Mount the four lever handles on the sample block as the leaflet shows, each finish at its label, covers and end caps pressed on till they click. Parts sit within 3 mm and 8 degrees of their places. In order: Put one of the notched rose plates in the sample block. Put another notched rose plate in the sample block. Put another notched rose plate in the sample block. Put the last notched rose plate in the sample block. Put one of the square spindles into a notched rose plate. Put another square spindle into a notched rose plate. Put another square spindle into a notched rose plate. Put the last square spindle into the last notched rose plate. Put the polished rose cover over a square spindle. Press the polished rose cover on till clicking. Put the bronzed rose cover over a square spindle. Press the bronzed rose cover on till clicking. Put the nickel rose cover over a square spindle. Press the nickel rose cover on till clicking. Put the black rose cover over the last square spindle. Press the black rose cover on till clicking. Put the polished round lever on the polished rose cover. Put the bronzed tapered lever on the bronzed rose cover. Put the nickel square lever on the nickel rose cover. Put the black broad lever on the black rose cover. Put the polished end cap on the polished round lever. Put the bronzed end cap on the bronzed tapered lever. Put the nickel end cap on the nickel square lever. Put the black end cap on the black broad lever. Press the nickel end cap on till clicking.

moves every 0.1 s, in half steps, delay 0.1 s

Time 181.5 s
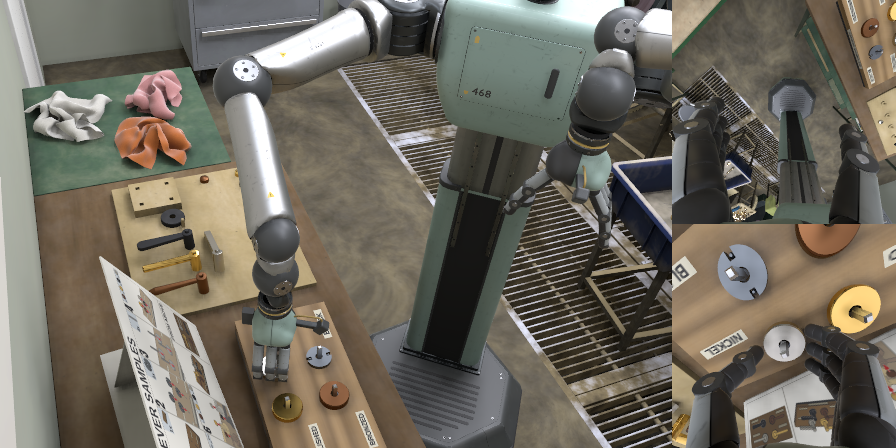C543 R486774449500600500491500400049t500467645i523532647m500533647r477532646e469665511 L599685457500600500405500530126t500576645i523426647m500426647r477426647e672609455

Ri500495500m500495500
Rt500505500i500495500m500495500r500495500
Rt500505500i500496500m500495500r500495500
Rt500504500m500498500r500498500
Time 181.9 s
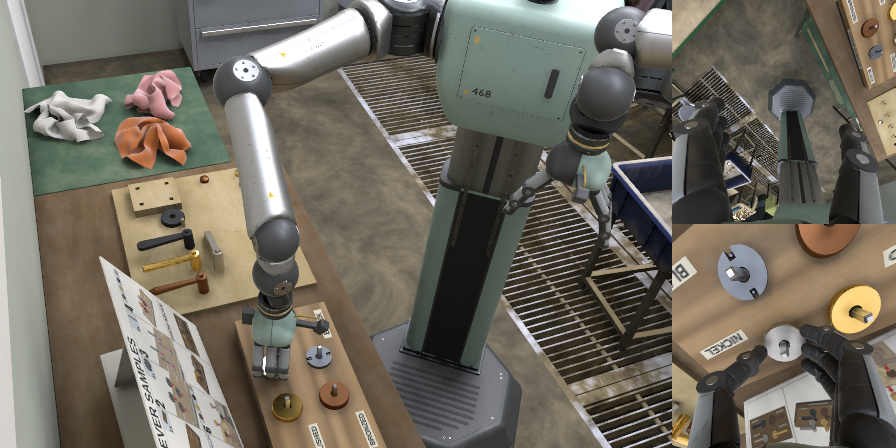C543 R486774449500600500491500400037t500472645i523526647m500527647r477526646e469665511 L599685457500600500405500530126t500576645i523426647m500426647r477426647e672609455

Rt500501500m500499500
Rt500502500i500499500m500499500r500499500
R501502502t500506498i500496499m500496499r500496499
R501508502t500501500i500499500m500499500r500499500
R503514503i500501500
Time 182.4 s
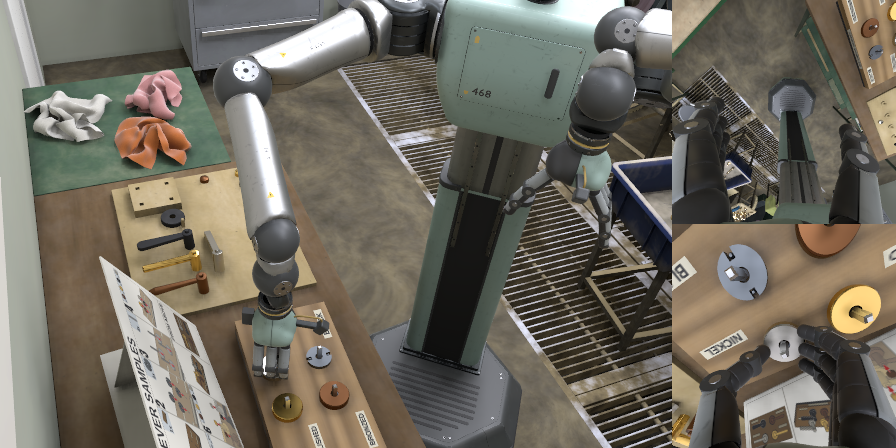C543 R486774449500600500491500400031t500476644i523523647m500524646r477524646e469665511 L599685457500600500405500530126t500576645i523426647m500426647r477426647e672609455

R503514503t500497501e508502491
R503516503i500501500e508504491
hold
Rt500497502
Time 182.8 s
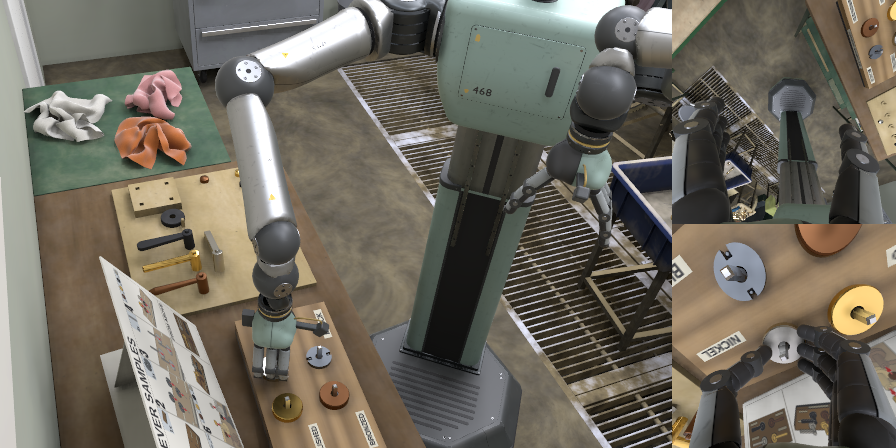C543 R486775449500600500491500400028t500477644i523523646m500523646r477523646e470665510 L600685458500600500405500530126t500576645i523426647m500426647r477426647e672609455

Rt500496502
Rm500502502
R504508505t500491502i500504500m500507502r500504500
R502496506t500486502i500508500m500512502r500508500
